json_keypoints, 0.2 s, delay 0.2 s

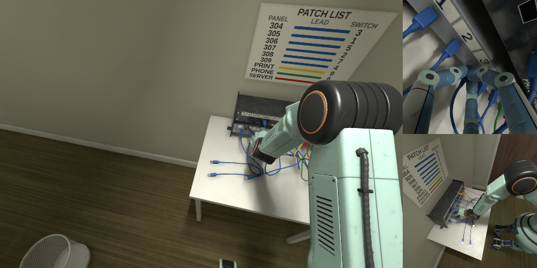R 614 57 85, 79 -8 -61, 20 -90 38, 4, tips 0 -12 146, 3 1 143, -11 10 147. Base. Camera 46 226 758, 61 13 -78, 21 -98 0
{"arm": {"points": [520.1, 67.6, 158.7, 612.0, 68.3, 80.6, 616.8, 46.6, 89.8], "thumb": [0.0, -11.9, 146.1], "index": [2.8, 1.5, 142.5], "middle": [-10.9, 10.1, 146.9]}, "base": [0.0, 0.0, 0.000]}

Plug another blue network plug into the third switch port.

{"arm": {"points": [529.3, 66.7, 157.6, 621.5, 65.5, 80.2, 625.4, 47.5, 87.8], "thumb": [0.0, -0.5, 140.4], "index": [-4.3, -2.3, 138.1], "middle": [3.7, -2.2, 136.8]}}
